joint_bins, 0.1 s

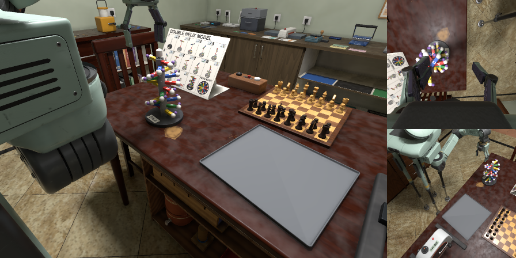R joints -81 114 60 100 59 112 -104, 601 165 331, 0 0 -100, -95 31 0, 90. Torso joints 606. Base. Camera 107 -290 461, 72 42 -56, 51 -86 1

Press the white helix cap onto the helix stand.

done
